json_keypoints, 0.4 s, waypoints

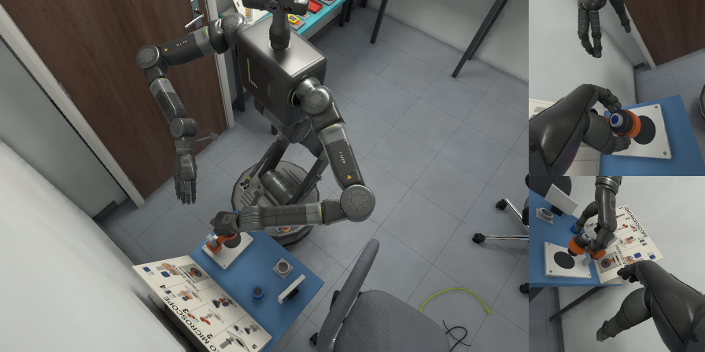R 450 66 988, 29 19 -94, 45 84 31, 96, tips 15 -12 123, 21 106 124, 4 106 125, -13 107 122, -28 104 102. L 426 258 948, 2 1 -100, -53 85 -1, 51, tips 15 -14 125, 23 -80 125, 6 -79 125, -10 -41 64, -21 -39 59. Base. Camera 590 708 2126, -29 -40 -87, -78 62 -2
{"right": {"points": [415.2, 43.1, 1100.1, 423.9, 17.5, 969.6, 475.8, 114.8, 1005.5], "thumb": [14.9, -12.1, 123.1], "index": [21.1, 105.7, 124.2], "middle": [4.0, 106.3, 125.3], "ring": [-12.5, 106.7, 121.6], "little": [-28.2, 104.4, 102.2]}, "left": {"points": [423.3, 257.2, 1068.0, 407.3, 287.9, 947.8, 444.6, 228.0, 948.2], "thumb": [14.7, -13.9, 124.6], "index": [23.3, -79.5, 125.3], "middle": [6.3, -79.4, 125.4], "ring": [-9.7, -40.7, 64.0], "little": [-21.4, -39.2, 59.1]}, "base": [0.0, 0.0, 0.000]}

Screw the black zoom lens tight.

{"right": {"points": [415.4, 43.1, 1100.0, 424.2, 17.4, 969.5, 476.1, 114.8, 1005.4], "thumb": [14.9, -12.0, 123.1], "ring": [-12.6, 106.7, 121.6]}, "left": {"points": [423.2, 256.3, 1067.8, 396.0, 269.3, 947.2, 454.7, 243.4, 948.3], "thumb": [14.7, -18.9, 124.6], "index": [23.3, -75.5, 125.3], "middle": [6.3, -74.4, 125.4], "ring": [-9.7, -40.6, 65.0], "little": [-20.7, -39.4, 59.1]}, "base": [-0.2, 0.1, 0.000]}
